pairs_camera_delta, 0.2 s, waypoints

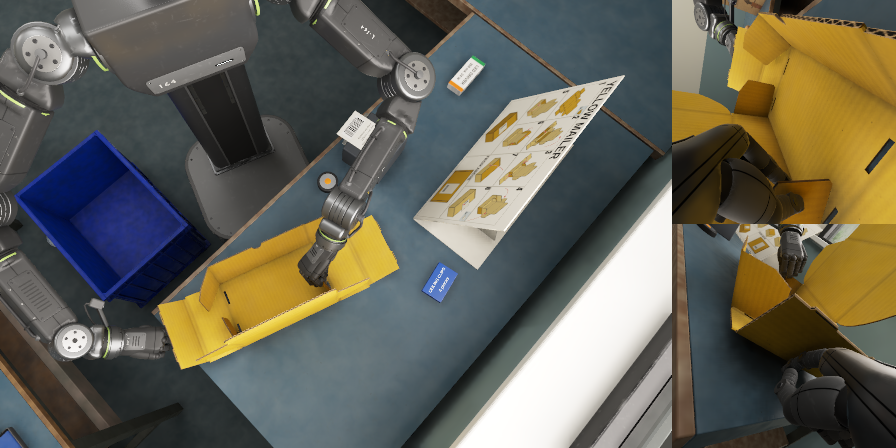R -372 251 1002, 22 25 94, 98 -7 -21, 0, tips 27 66 79, 25 91 102, 4 34 53, -9 31 49, -19 31 45. L -36 126 1000, 22 68 70, 87 -46 17, 0, tips 14 -31 104, 14 -41 105, 5 -38 53, -9 -36 47, -18 -35 43. Base. Camera 1045, 1 -26 -96

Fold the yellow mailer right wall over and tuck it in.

R: position x=+10 y=-9 z=-18 rotation rx=+0.0 ry=-0.1 rz=+0.0 thumb thumb_x=+0 thumb_y=+0 thumb_z=+0 index index_x=+1 index_y=+2 index_z=+0 middle middle_x=+0 middle_y=+0 middle_z=+0 ring ring_x=+0 ring_y=+0 ring_z=+0 little little_x=+0 little_y=+0 little_z=+0 | L: position x=-1 y=+1 z=+5 rotation rx=+0.4 ry=-0.1 rz=+0.2 thumb thumb_x=+6 thumb_y=-25 thumb_z=-12 index index_x=+6 index_y=+25 index_z=-15 middle middle_x=+0 middle_y=+0 middle_z=+0 ring ring_x=+0 ring_y=+0 ring_z=+0 little little_x=+1 little_y=+1 little_z=+1 | base forward=+0 left=+0 turn_left=+0.0
